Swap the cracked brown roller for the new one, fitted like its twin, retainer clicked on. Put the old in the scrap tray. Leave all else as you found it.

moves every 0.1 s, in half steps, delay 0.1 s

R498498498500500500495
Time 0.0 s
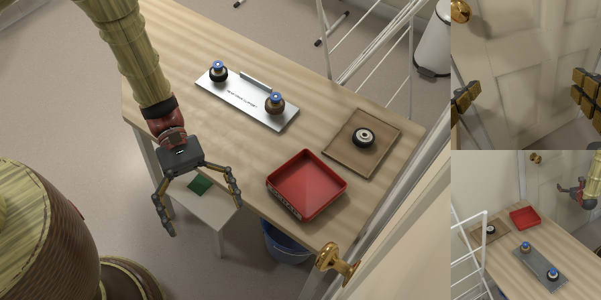C556 R480684332539526411408499460132e435564379

R503498509502494502500
R510498526503486507487
R518498543504478511500
R524500554508472513481
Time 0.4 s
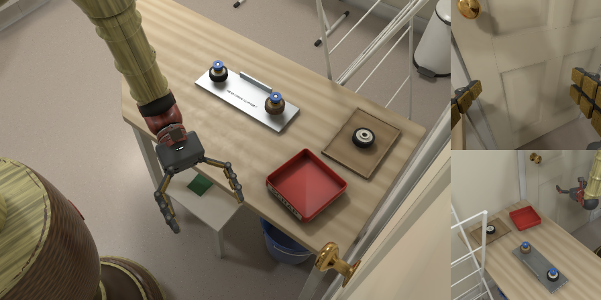C556 R482684336544528415412497453128e434563380

R529500561510468514500
R529500561508466513487
R527500561508466515500
R529500563510466516487
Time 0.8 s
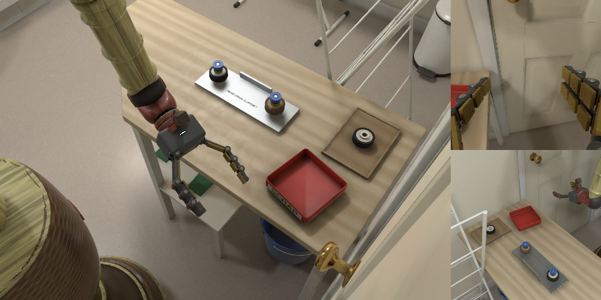C556 R488685349559538429426491433105e428558381

R529500563510466516500
R527500561510466516487
R529500561510466514500
R529500561508466513488
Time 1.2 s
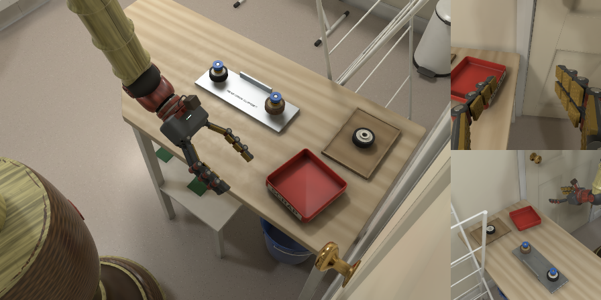C556 R495686364570550449447488416089e424552379

R528500559508466515500
R527500561510466516488
R527500561510466516500
R527498561510466514487
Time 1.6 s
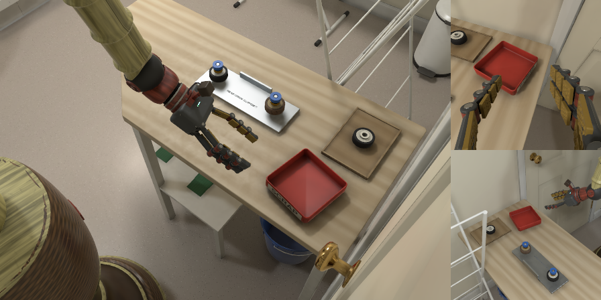C556 R501687378574560470471489405074e422547375

R527498561510466514500
R527500561510466516488
R531500565510466518500
R532500569507468519491
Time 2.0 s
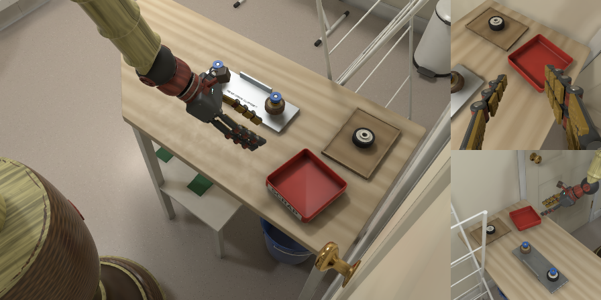C556 R507688392571570492497493400058e422544370

R535504578507472521500
R538506585504476525500
R535506576502482525497
R526502556503490519500
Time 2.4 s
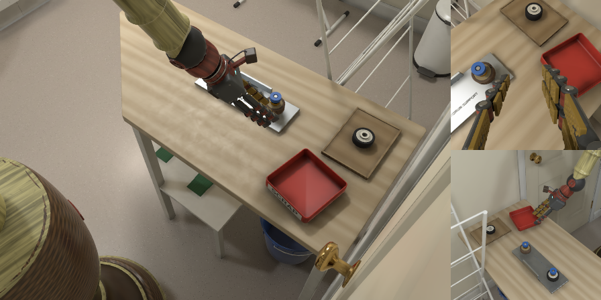C556 R514689410558581507517497401051e428544370

R516502539502496514500
R513500532500498512500
R513500534500498512500
R515504535498496512500
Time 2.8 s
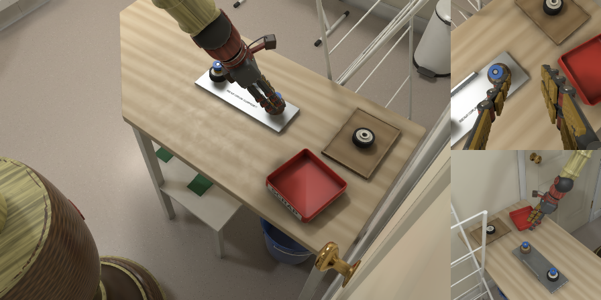C556 R519690419548587509520499402049e434545375

R516504539498498514500
R516504541498498516500
R514504543498498516500
R514504543498500516500
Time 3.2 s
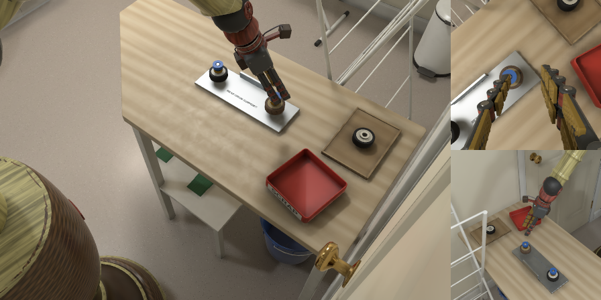C556 R523692428538592507521499402049e438550379

R516504545498500516500
R519504547499498518500
R513502534500498512500
R504498511
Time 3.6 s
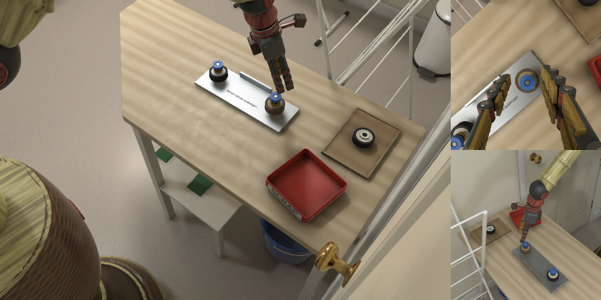C556 R527694439526596506522500402049e443559384

R498494498500500500500
hold
hold
hold
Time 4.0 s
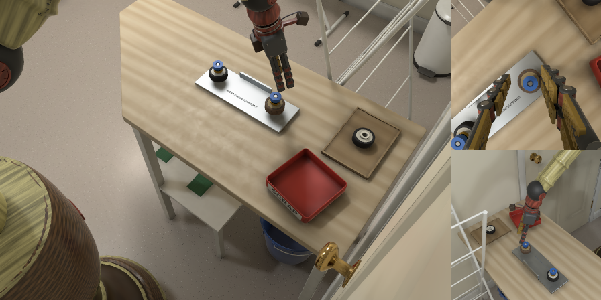C556 R527693439525597505522500402049e443561384

hold
hold
R499494496
hold
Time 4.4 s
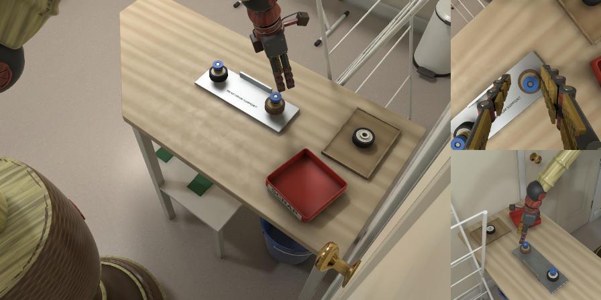C556 R527694439525597505522500402049e443561384

hold
hold
R489514492
R482532487500500500495
R478548485
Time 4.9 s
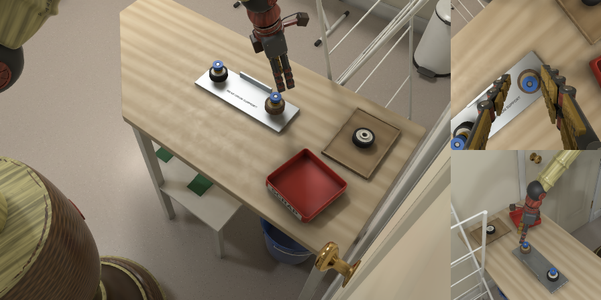C556 R526695439525597505522500402049e443561384

R484554487502500500485
R489546492
R495530495
R498512498
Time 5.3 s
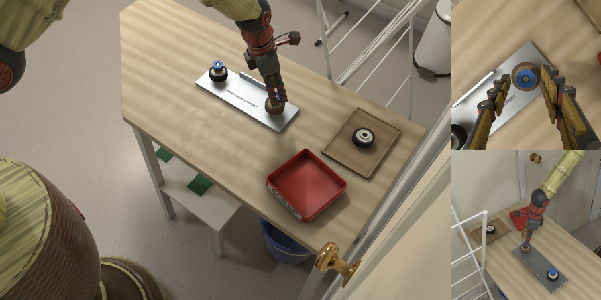C556 R523706436524597506522500402046e446565386

hold
hold
R498496500500500498485
hold
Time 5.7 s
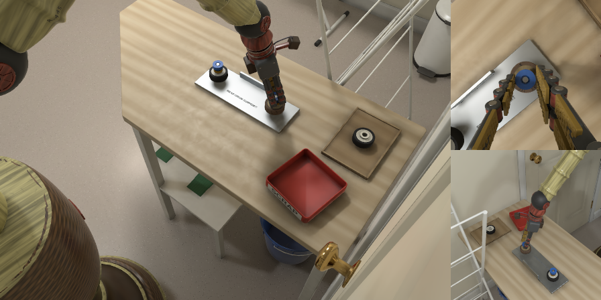C556 R523708436525597506522501402034e446566386

R498496498
hold
R498492498
R498472498
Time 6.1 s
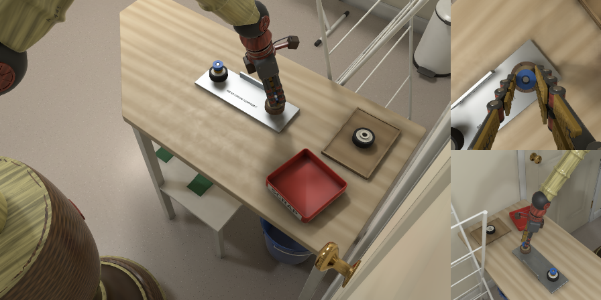C556 R523708436525597506522500402030e446566386

R498450498
R498446498
R498474498
hold
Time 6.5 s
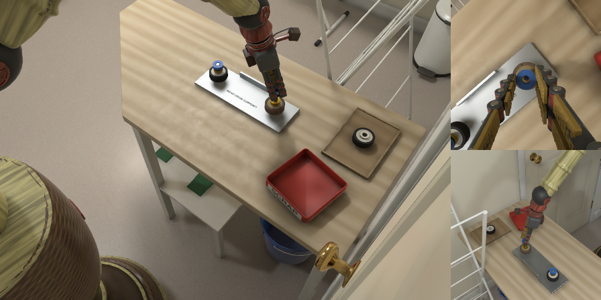C556 R523701436526596506522501402030e444561384

hold
R500496500
R498494498500500500500
hold
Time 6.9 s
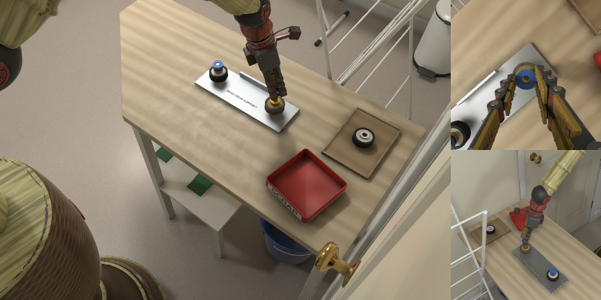C556 R523701436525597506522500402030e444561384

R494496499
R476496511
R456496526
R432496538
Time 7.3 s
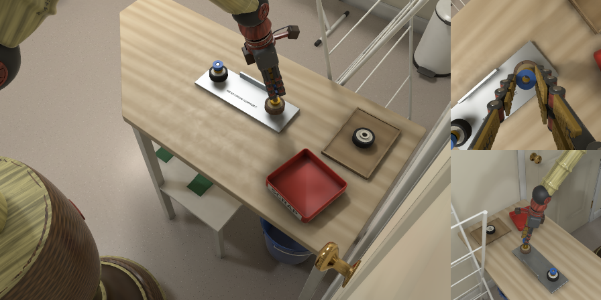C556 R521700437525597506522500402030e443561385

R416496546
R410498549
R414504548500500502500
R434530537
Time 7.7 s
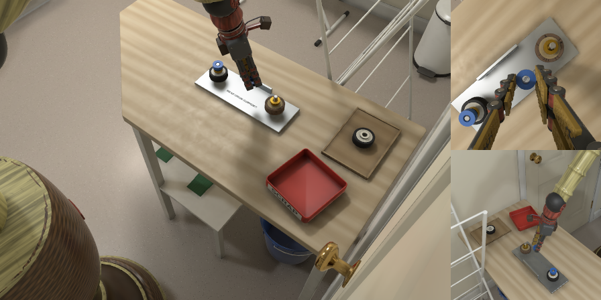C556 R504700447526596506522500402030e434557391

R456558524
R478576511
R494574501502500500506
R499554496
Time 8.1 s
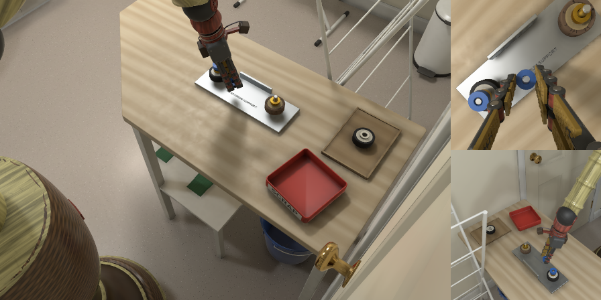C556 R494712453525597505521499402030e432563399

R499530496500500500512
R501510496
hold
hold
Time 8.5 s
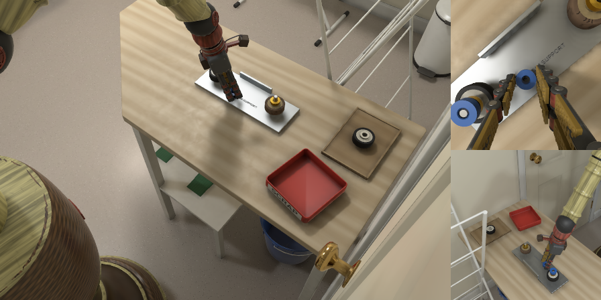C556 R494721453525597505522499402037e434569401

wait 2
R498496498
hold
R498494498
hold
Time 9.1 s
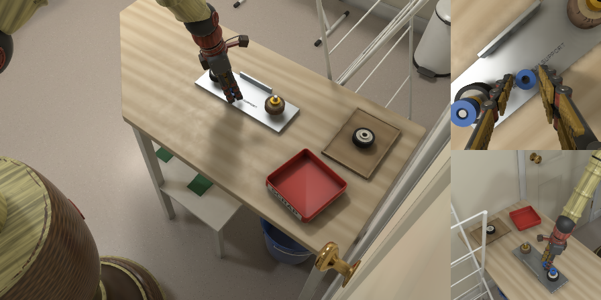C556 R494721453525597505522499402042e434569401

hold
hold
R501474496
R501450496
R503424496
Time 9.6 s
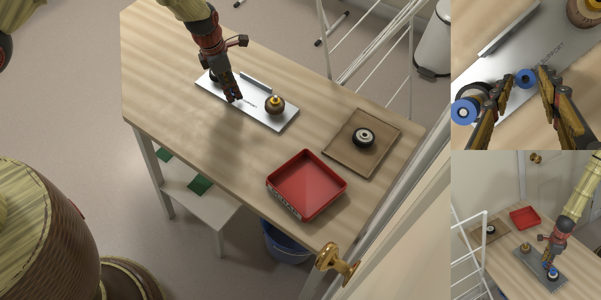C556 R494719453525597505521499402042e433568400

R507416491500500502500
R534432479499500508500
R560462462498500516500
R577486455497500520500
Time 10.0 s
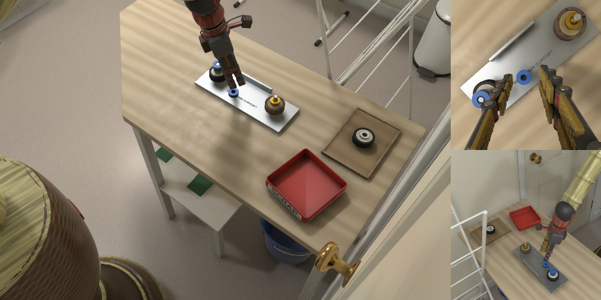C556 R497703451523597505521500402042e432558395

R584496454497500520500
R578500453495500519500
R574498454495500518503
R560498462498500512503
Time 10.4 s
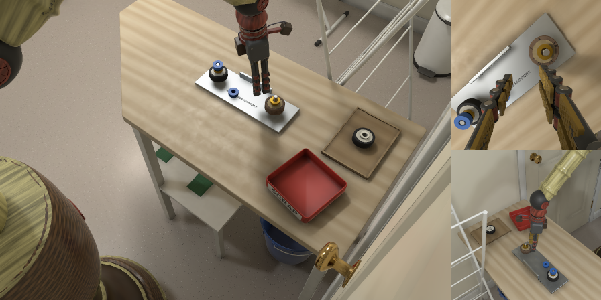C556 R514702442508600502521500402042e444566388

R541500472499500508503
R518496485499500504503
R505496497
hold
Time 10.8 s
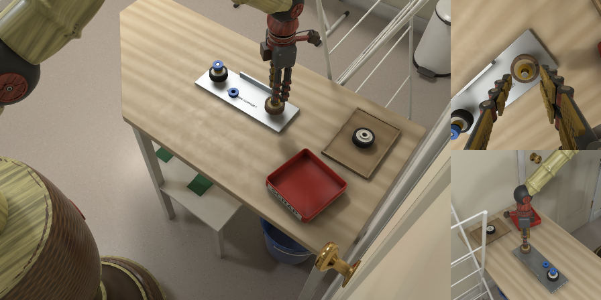C556 R524702436500600500521501402045e452574385

R496498499
hold
hold
R498516500500500500494
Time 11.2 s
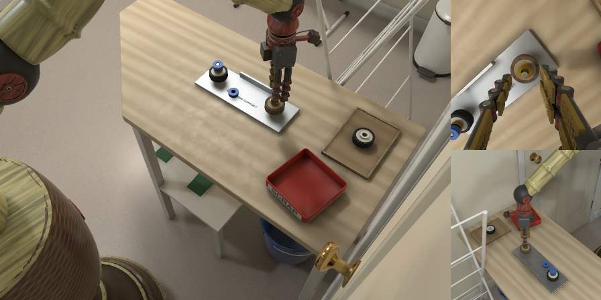C556 R524703436500600500521500402045e452574385

R500536502500500500485
R498542502
R500530502
R498514500
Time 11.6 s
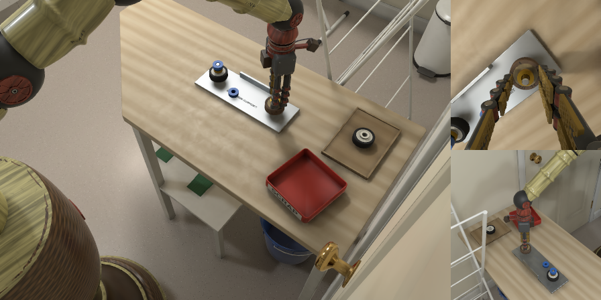C556 R524710437500600500521500402038e453579386

hold
hold
R496496497500500500484
R498496498
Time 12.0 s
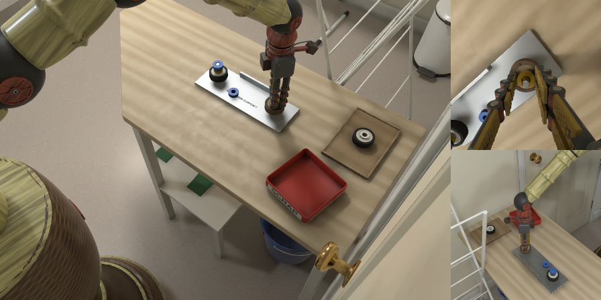C556 R524711437500600500521500402030e454580386

hold
hold
hold
hold
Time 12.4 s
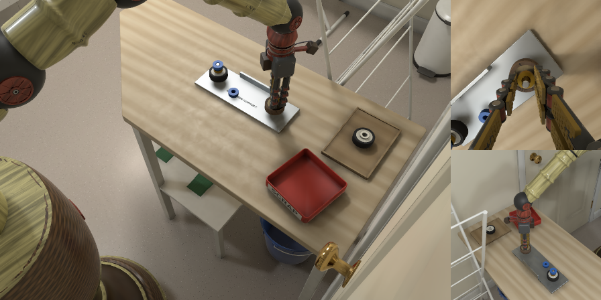C556 R524711437500600500521500402026e454580386

R498494498
R498478498
R498460498
R498452498
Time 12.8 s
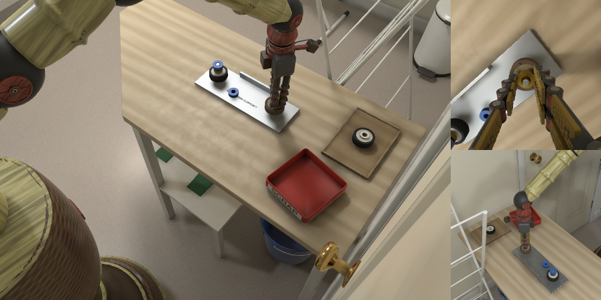C556 R524709437500600500521500402026e453579386

R496458497
R498474500
hold
R498498500
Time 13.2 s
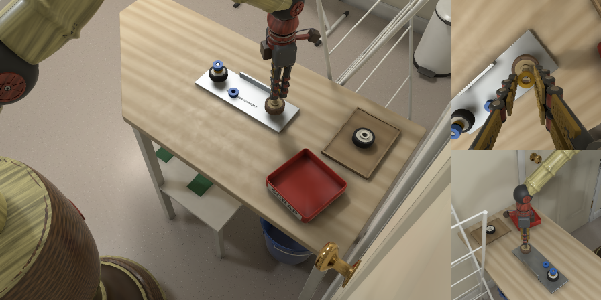C556 R524702437500600500521500402026e452574385

hold
hold
hold
R477496507
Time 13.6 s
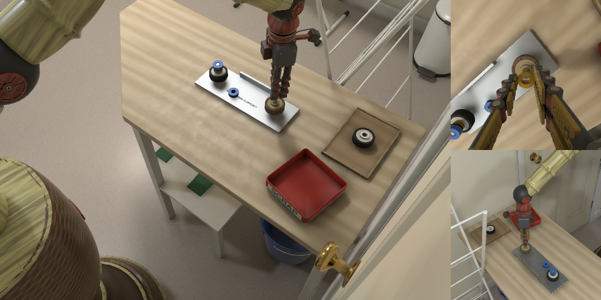C556 R524702437500600500521500402026e452574385

R453498517
R431498528
R422504533
R437530527498500500500
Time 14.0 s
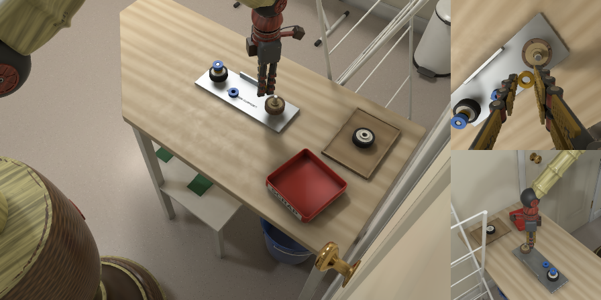C556 R513703441500600500521500402026e447570387

R459560516
R483574506
R496568499502500500506
R501548496
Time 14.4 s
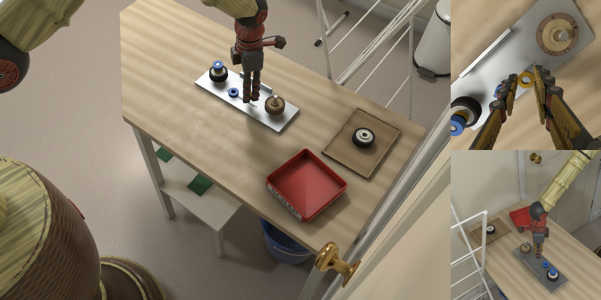C556 R506716445500600499521499402026e445574393

R499526496502500498512
R498508498
hold
hold
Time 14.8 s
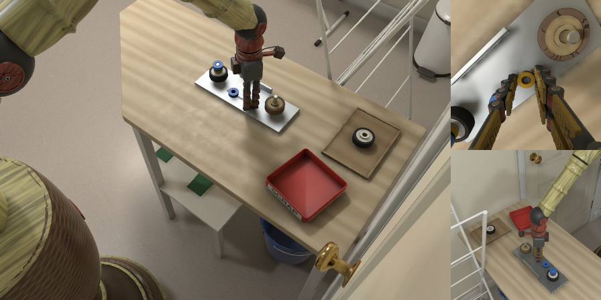C556 R506722444500600500521500402031e447579394

hold
hold
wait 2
R500472498
R500446498
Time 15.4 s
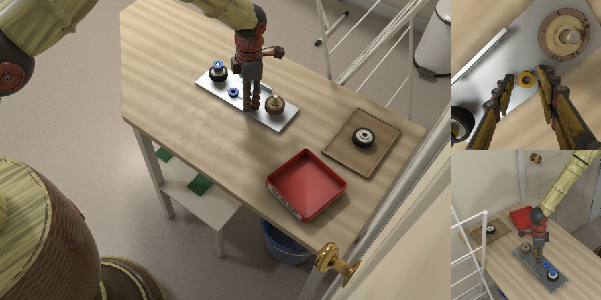C556 R506722444500600500521500402038e447579394

R500420498
R499412494500500498507
R507426491502500486500
R514454486504500474514
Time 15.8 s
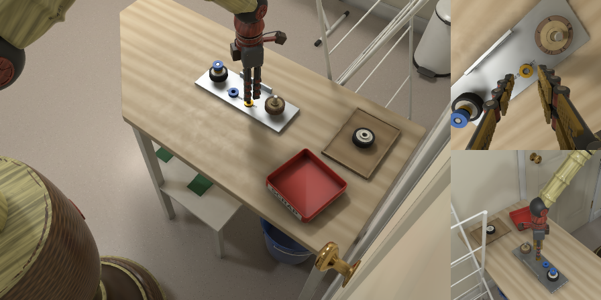C556 R506707444502600500521500402038e444569391

R519478483506500471500
R521490483507500469519
R521496481505500466500
R521496483507500467512
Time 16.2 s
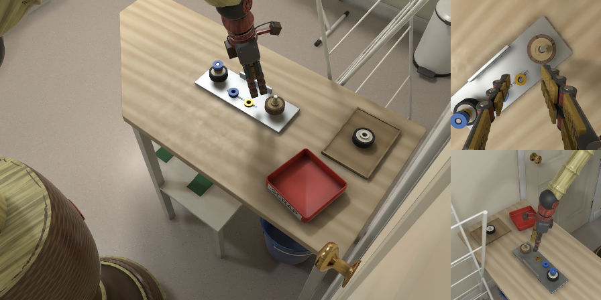C556 R510701441522597505521500402054e438559388

R516496486506500471500
R512496486506500475500
R512496488504500476507
R514496488504500474500
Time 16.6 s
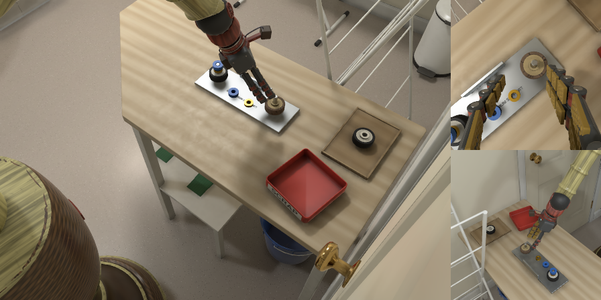C556 R514701438543590510522500402066e435556387

R514496488506500475507
R512496488506502477500
R510496487505502479500
R507498491504500486500
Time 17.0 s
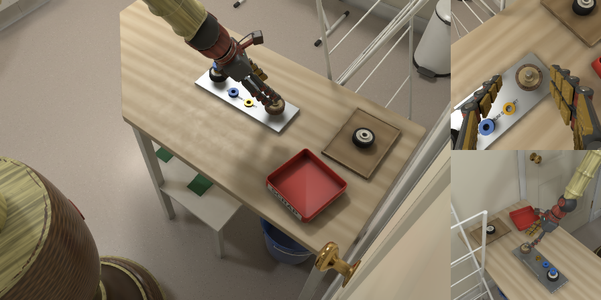C556 R517701436558581513522500402076e431560384

hold
R503496496500500498500
hold
hold
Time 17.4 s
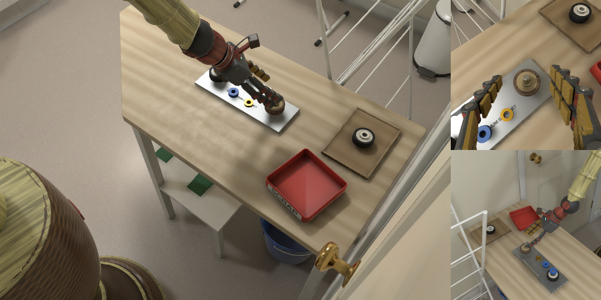C556 R518701435563577514522500402076e429562383

R504508499
R516528500500500498495
R518548499
R512558500502502500484
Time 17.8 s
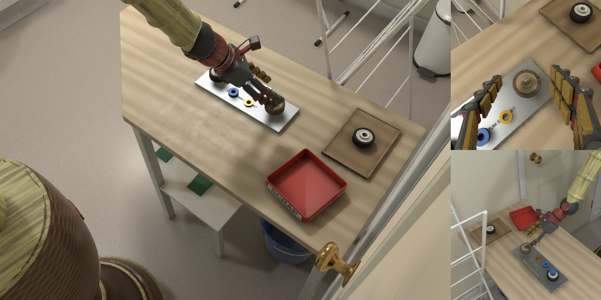C556 R520704436563576514522499402076e431565384

R504552499
R498538498
R496520497500498498500
R498506498
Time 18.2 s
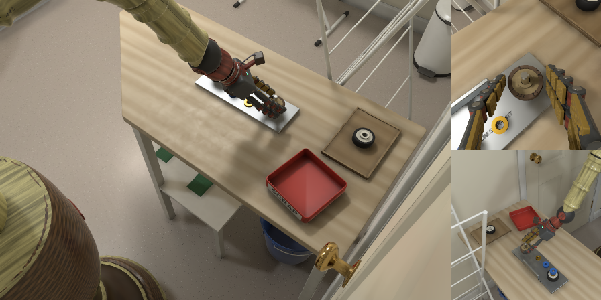C556 R522716436563576513521500402061e434575386

hold
R498496498500500500484
hold
hold
hold
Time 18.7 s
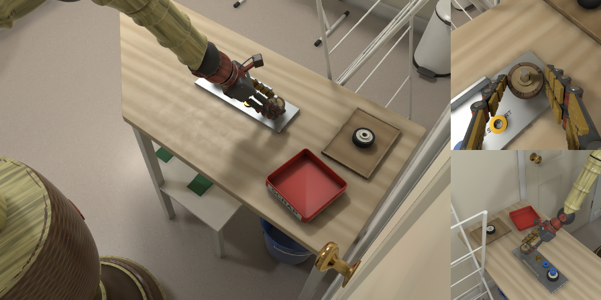C556 R522717436563576514522500402060e434576386

hold
hold
hold
hold
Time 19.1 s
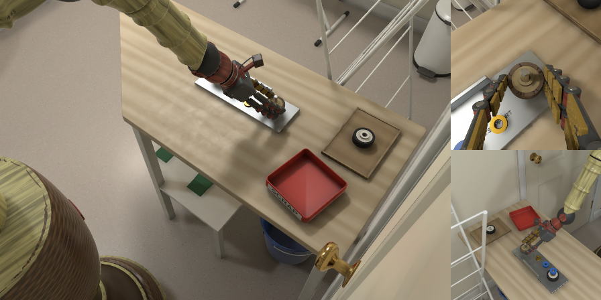C556 R522717436563576514522500402057e434576386

hold
R501482496
R501460496
R499440496
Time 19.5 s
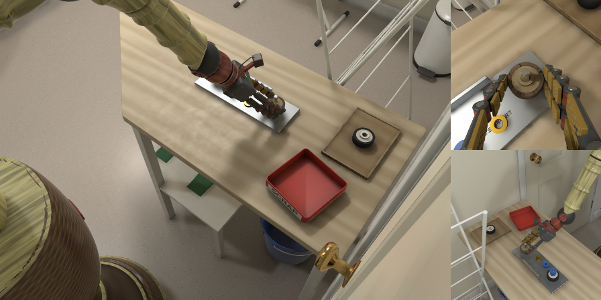C556 R522716436563576514522500402056e434575386

R499434496
R503438482500504500500
R510446459500506500500
R519462428500510500500
